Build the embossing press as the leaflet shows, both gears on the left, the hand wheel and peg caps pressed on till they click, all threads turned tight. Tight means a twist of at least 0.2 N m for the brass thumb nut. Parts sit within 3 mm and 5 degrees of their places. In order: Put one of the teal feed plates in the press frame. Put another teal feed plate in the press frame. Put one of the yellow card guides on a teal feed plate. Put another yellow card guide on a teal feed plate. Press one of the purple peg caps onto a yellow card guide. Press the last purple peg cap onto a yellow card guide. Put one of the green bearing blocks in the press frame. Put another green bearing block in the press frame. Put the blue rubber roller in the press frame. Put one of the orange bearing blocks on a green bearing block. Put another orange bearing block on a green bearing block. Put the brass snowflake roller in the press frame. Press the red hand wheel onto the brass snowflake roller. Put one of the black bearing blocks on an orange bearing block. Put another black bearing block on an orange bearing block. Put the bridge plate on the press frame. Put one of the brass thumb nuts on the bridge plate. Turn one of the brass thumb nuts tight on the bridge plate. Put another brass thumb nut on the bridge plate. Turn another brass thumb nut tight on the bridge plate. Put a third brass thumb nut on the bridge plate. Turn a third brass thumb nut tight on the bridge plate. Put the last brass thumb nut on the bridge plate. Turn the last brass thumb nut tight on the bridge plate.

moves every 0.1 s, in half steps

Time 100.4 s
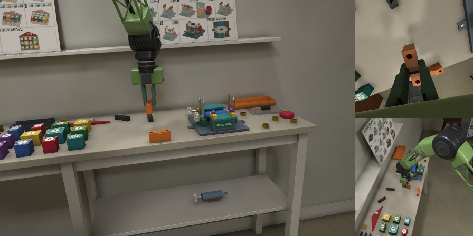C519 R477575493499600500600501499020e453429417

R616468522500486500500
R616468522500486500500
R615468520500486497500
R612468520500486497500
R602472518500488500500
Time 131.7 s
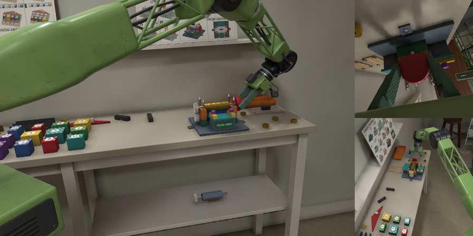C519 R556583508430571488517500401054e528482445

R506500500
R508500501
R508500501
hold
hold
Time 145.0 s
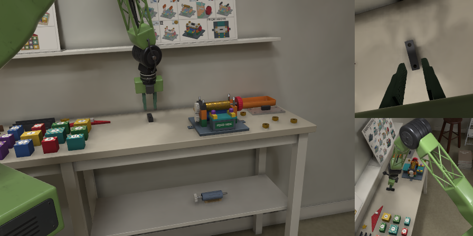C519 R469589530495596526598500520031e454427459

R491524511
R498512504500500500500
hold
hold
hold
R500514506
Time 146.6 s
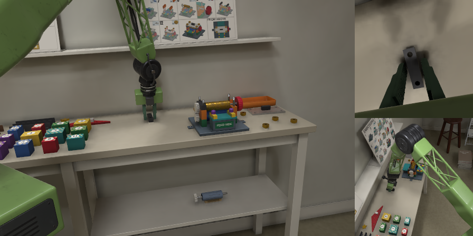C519 R468601533494597525598500520027e455438467

hold
hold
hold
hold
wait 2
R502478499
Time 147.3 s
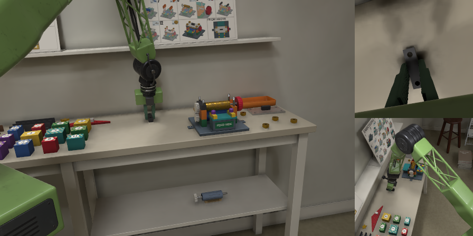C519 R468601533494597525598500520019e455438467

R503454495
R505438488
R511440482
R529460475
R546488468500502500500
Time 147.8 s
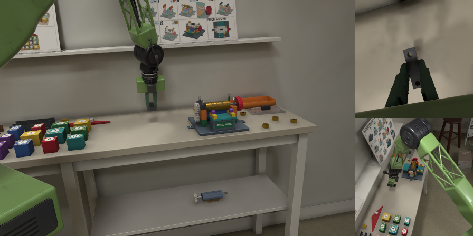C519 R472588529495597526598500520019e455427459

R565518463
R573534459500504500500
R564540464
R546540474499502498500
R524534488
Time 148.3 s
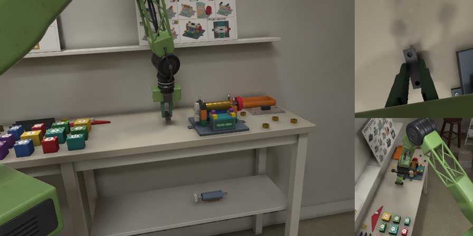C519 R488597520495597525598500518019e468432457

R509528495
R502514499
hold
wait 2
R500500500
R500504500
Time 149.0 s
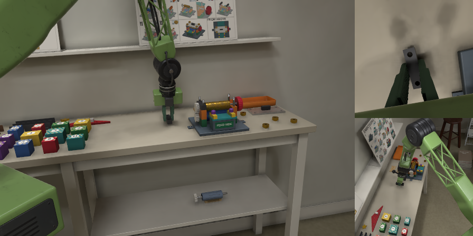C519 R488600520496597525598500518019e470434459

R500508500
R500510500
R500508500
hold
hold
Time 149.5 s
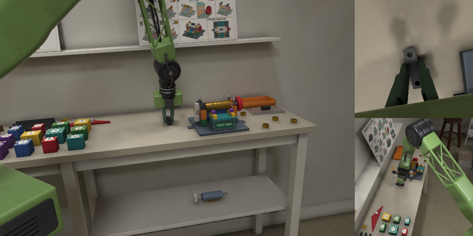C519 R488601520496597525598500518019e470436459

R500502500500500500510
R500502500500500500508
hold
hold
R500496500
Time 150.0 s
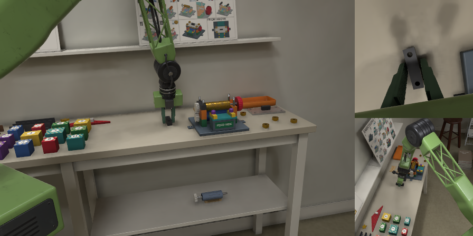C519 R488602520495597525598500518028e470436460

R500478500
R500460497500502500540
R500460497498508501540
R500470497497516505540
R500482497494528508540
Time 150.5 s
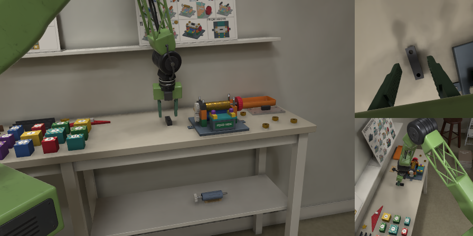C519 R488593519495597524600503509060e469430456

R500488497492536507537
R500492500491540508500
R502492499491542508500
R502492499491544508500
R499490498491546508500
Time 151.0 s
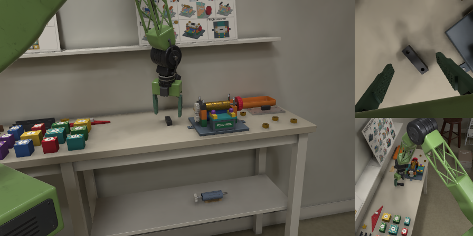C519 R488591519496598517595509470090e467429455

R500490500490548506500
R502490499491550505500
R499490498491552505500
R499490498488554505500
R500490500488556505500
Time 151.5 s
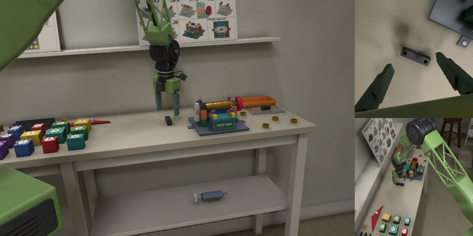C519 R488588519498600509569508428090e465428456

R502490499490558503500
R500488497491558502500
R499488498490556501500
R500496500490548501500
R502506499493538501500
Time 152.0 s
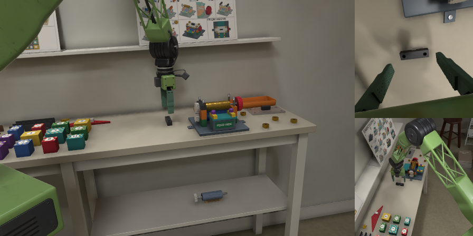C519 R489586518499600501526501403090e463428456

R500516497496524498500
R500522500499510498500
R498518501500504500500
hold
hold
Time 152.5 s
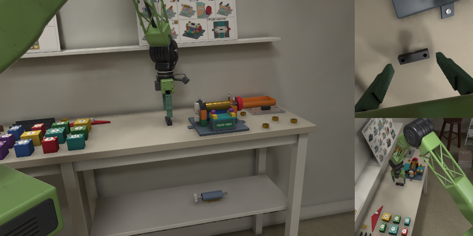C519 R489590518500600500518500402090e464431459

hold
R500526500
R500548500
R501552502
R503534500
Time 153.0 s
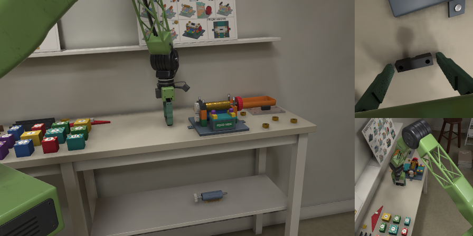C519 R489598518500600500518500402090e465436462

R502518499
hold
hold
R500500500500498500460
R500500500500498500460
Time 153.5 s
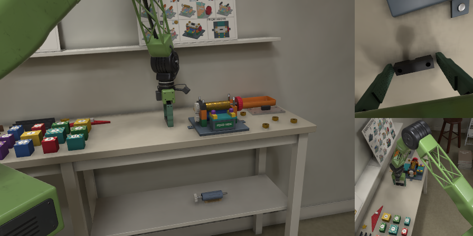C519 R489600518500600500518500402086e466438463

R500498500500500500460
R500500500500500500460
R500500500500500500490
R500500500500500500490
R500500500500500500490
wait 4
R500478500
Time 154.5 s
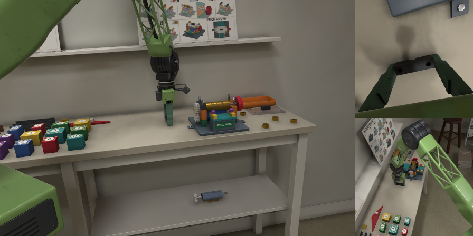C519 R489600518500600500518500402073e466438463

R503450500
R516420497
R532406494
R557404490
R578416486
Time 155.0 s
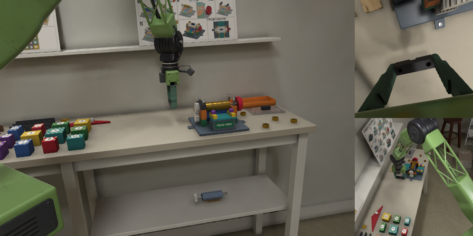C519 R496579517500600500518500402073e466425452

R596440483
R608456481
R614468479
R614470479
R612470480
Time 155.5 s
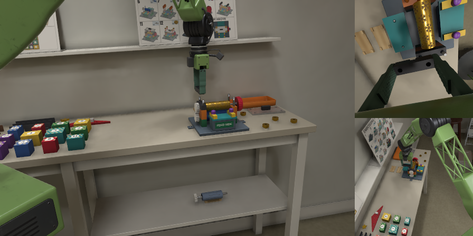C519 R525566512499600500518500402073e481423442

R611474479
R599480481
R585490485
R560512491
R540534492
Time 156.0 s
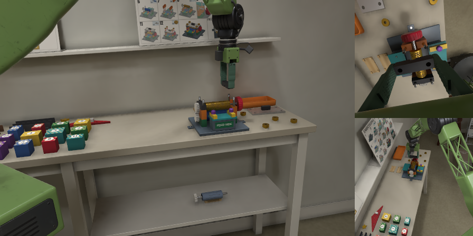C519 R549563507499600500518500402073e494427437

R519536497
R507526499
R500512500
R500506500
hold
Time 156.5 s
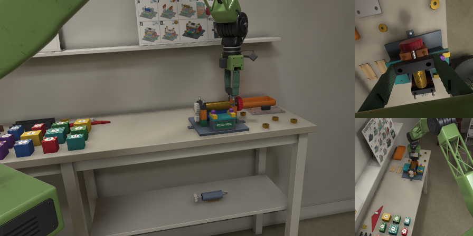C519 R552569507500600500518500402073e497431439

hold
R500502500
R500504500
R500506500
R500508500
